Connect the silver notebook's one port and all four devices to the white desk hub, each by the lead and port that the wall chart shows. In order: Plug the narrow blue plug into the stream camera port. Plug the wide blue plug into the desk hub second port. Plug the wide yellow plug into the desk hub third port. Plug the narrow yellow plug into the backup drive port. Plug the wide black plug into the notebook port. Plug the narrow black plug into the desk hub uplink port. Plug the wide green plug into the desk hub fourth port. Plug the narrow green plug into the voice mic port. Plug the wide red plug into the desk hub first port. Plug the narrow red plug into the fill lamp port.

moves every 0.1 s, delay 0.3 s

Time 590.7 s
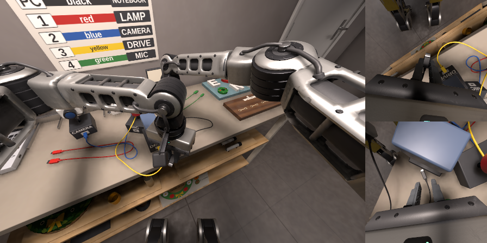C546 R487588336486594469409500541027e547522306 L495585295498600496408500538015e424530305 E500546

R516500501500504500500 L511500500500504500500 B500500521
R517500502500504500500 L511500500500504500500 B500500522
R517500501500504500500 L511500500500504500500 B500500523
R517500501500504500500 L511500500500504500500 B500500524
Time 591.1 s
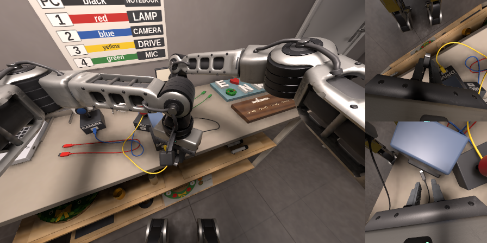C546 R493588337484594470411500546027e554520306 L499585296498600496410500543015e429530306 E500546

R518500500500504500500 L511500500500505500500 B500500524
R519500500500505500500 L512500500500505500500 B500500524
R519500500500505500500 L512499500500505500500 B500500524
R519500500500505500500 L512499499500505500500 B500500525
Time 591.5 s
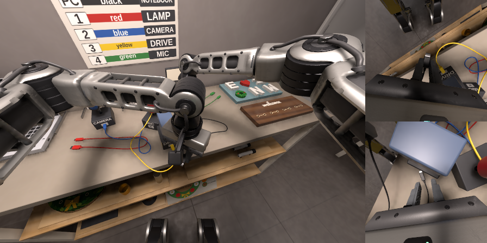C546 R500588337482594471414500551027e562519306 L504585295497600496413500549015e434530307 E500546

R519500499499505500500 L512500499500504499500 B500500525
R520500498499504500500 L513500499500504499500 B500500525
R520500498500504500500 L513500498500505500500 B500500525
R520500498500505500500e518492494 L513500498500505500500 B500500525
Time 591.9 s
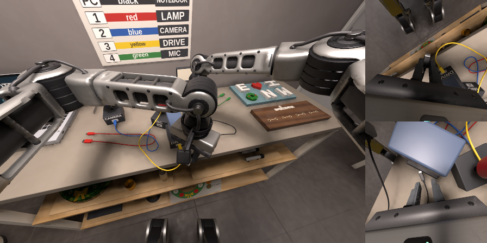C546 R509588337480594472418500557027e571518305 L509585295497600496417500555015e440530308 E500546

R520500498500505500500e518494494 L512500498500505500500 B500500524
R519499498500505500500 L512500497500505500500 B500500523
R519500496500505500500 L513500497500505500500 B500500523
R519500496500505500500 L512500497500505500500 B500500523
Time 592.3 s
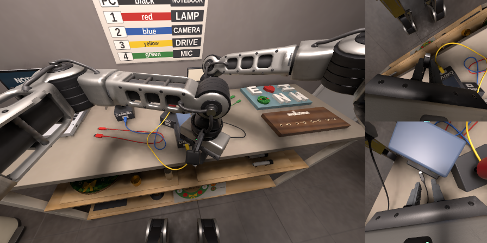C546 R518588336478594473422500563027e579516303 L515585294497600496421500561015e445530308 E500546

R518500497500504500500 L511500498500504500500 B500500523
R518500497500504499500 L511500497501504500500 B500500522
R518500496500504499500 L511500497501505500500 B500500521
R517500495500504500500 L511500497500505500500 B500500520
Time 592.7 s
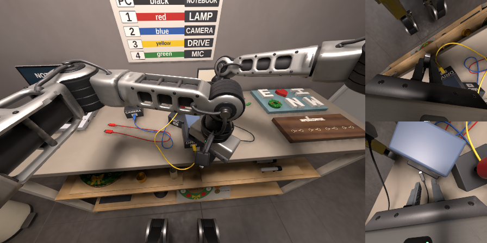C546 R526588335476594475427500568027e588515299 L520585293497600496425500567015e451530308 E500546

R516500495500504500500 L511500497500504500500 B500500519
R516500496499504500500 L510500497500504500500 B500500518
R515500496500504500500 L509500497500504500500 B500500516
R514500496500504500500 L509500497500503499500 B500500515
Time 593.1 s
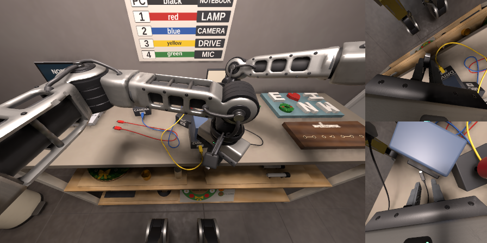C546 R533588333475594477431500573027e594515296 L525585292496600497430500571015e456530307 E500546

R513500496500504500500 L509500496500503499500 B500500515
R512500496500503500500 L507500497500503500500 B500500514
R511500496500502500500e508496493 L506500497500503500500 B500500512
R510500496500502500500 L506500497500503500500 B500500510
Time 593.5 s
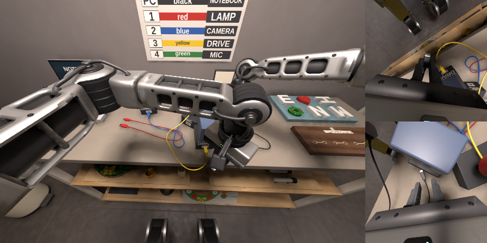C546 R540588331474594478436500577027e600515292 L529585290497600497434500575015e460530307 E500546

R509500496500503500500 L506500498500502500500 B500500509
R508500497 L506500498500502500500 B500500508
R507500498500502500500 L505500498500502500500 B500500506
R506500498 L504500498 B500500505
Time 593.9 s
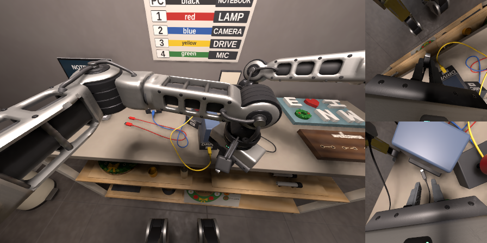C546 R544588329473594479439500579027e604514289 L532585289496600497437500578015e463530306 E500546

R505500498500501500500 L503500499500501500500 B500500503
R504500498499501500500 L502500499500501500500 B500500502
R503500498 L502500499500501500500
R502500499500501500500
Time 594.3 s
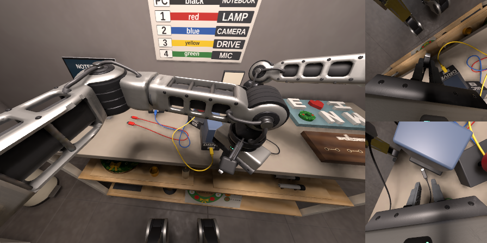C546 R547588328472594480441500581027e606514287 L534585288496600497439500579015e465530305 E500546

R502500499 L501500500
hold
R500500500
hold
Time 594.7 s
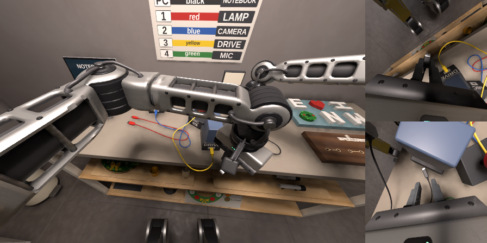C546 R548588327472594480442500582027e608514286 L534585288496600497440500580015e466530305 E500546

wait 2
R499506500497496504493
R497512499495491507500
R495517498493488508500
R494519497493489508500
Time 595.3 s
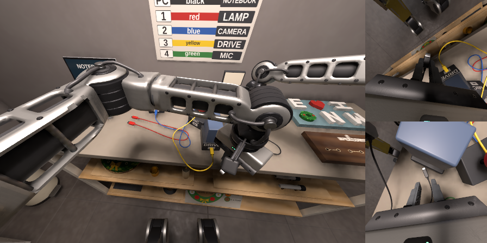C546 R548588327472594480442500581025e608514286 L535585288496600497440500580015e466530305 E500546

R494519496495493505500
R494516495498497502500
R495512495
R496509496
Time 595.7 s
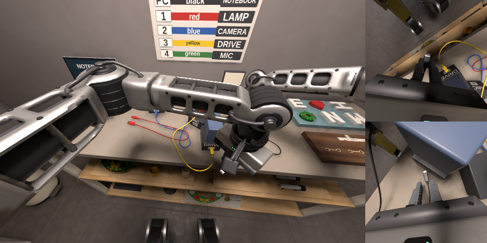C546 R546596326465587466430500571020e605521290 L535585288496600497440500580015e466530305 E500546

R498506498500500500500
R499503498
R499502499
hold
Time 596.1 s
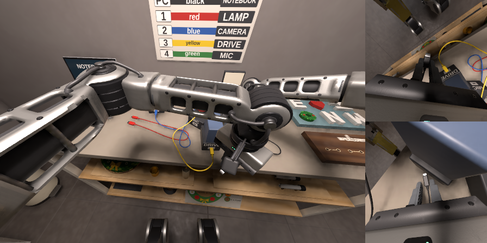C546 R544600325465587465429500570020e603524291 L535585288496600497440500580015e466530305 E500546

hold
R499501499500500500496
R498501498
hold
hold
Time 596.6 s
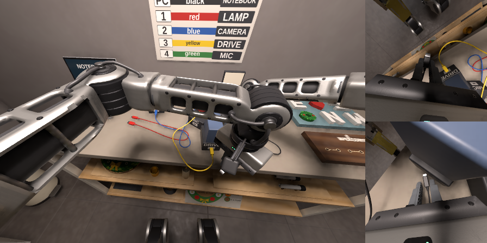C546 R544601325465587465429500570020e603525291 L535585288496600497440500580015e466530305 E500546

R499501499
hold
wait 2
R499501499499500500484
hold
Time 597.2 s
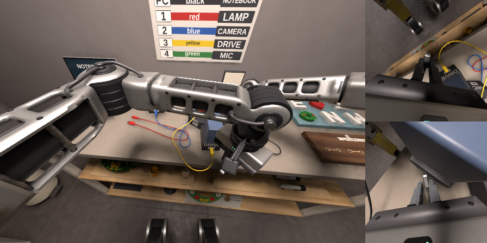C546 R544601324465587465429500570016e603525291 L535585288496600497440500580015e466530305 E500546

hold
R500501500
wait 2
R505490505 L497489498500498500500
R511479510 L494477497500496500500
R515467512501502500500e506484494 L493470496500495500500
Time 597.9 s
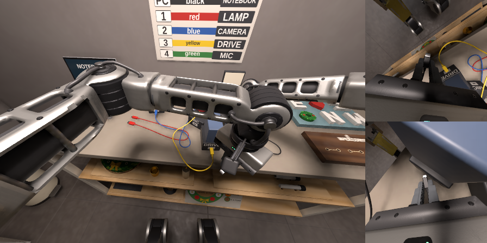C546 R543601324465587464429500570011e603525291 L535585288496600497440500580015e466530305 E500546

R517460509502505499500e511478488 L492468495500496500500
R519453498503511497500e521474477 L490466496500496500500
R520448487504517495500 L488466497500495501500e490474500
R520446480504520494500 L485466498499495501500e486469499
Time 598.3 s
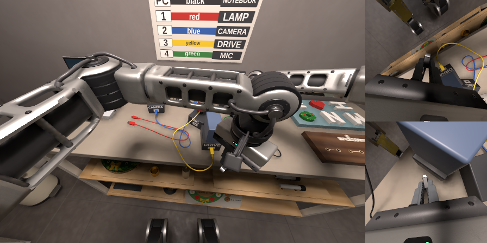C546 R547593327465587465429500571012e605521290 L533577287496600497436500577015e464526305 E500546

R518446477503522493500 L481466500499495500500
R513447474503526493500 L476466503500496500500e475473498
R509448472502529492500 L472468505500496500500e471471496
R504452470501532493500 L469468506500495501500e468475495
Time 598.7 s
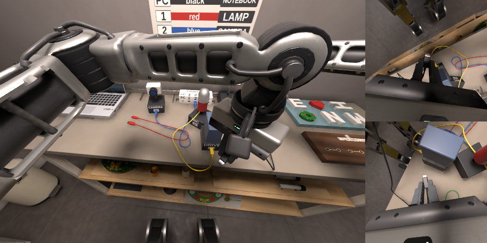C546 R556571323464591478447499585011e615510276 L527562286496600497431500572015e460515306 E500546

R499457470500533494500 L467469508500495501500e466473491
R494462471499534494500 L466470509500493500500e464476489
R490465473498534495500 L465471509500491500500e464482489
R482470478498534496500 L461473509499487501500e461480484
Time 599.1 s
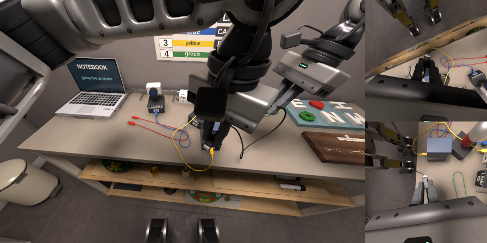C546 R560549311469595497487499599012e624505259 L516548288497600496426500567015e448505304 E500546

R474476482498534498500 L458476510499482501500e457482480
R461484490499534499500e478468514 L452483511500477500500e452493479
R450491498500534500500e468462521 L447490512500472500500e449502479
R443499505501532502500e457456523 L443495513500467500500e449506475
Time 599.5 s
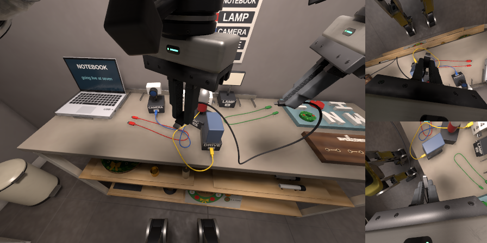C546 R555534300477597509537500593012e623498252 L500535292497600496418500557015e431495299 E500546

R440503509502530503500e448455521 L442498512500464501500e450509472
R439505511503529503500e439458519 L442500512500462501500e454512469
R439507514503528502500e432463516 L443501514500461500500e459514468
R442511520504528502500 L446502516500462500500e466514470
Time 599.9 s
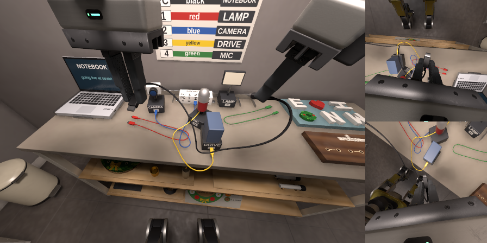C546 R536529298485597519577499564012e610481260 L478530297500600495402501519015e409494289 E500546

R448518528505526502500 L450504520500462501500e474514475
R462527539506521502500 L460508526499462500500e484512484
R476534548506516502500 L471512531499462500500e491509492
R489537553506510502500 L483514533499462500500
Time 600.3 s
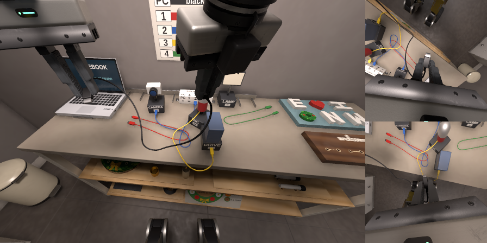C546 R510533304493596528596499527012e581465267 L453530303503600495407501462015e391500276 E500546

R497539555507507501500 L491515533500462499500
R501540555507505500500 L498515532500462499500
R501540555506505500500 L501514530500461499500
R502540556506505500500e489538535 L503514529501461499500
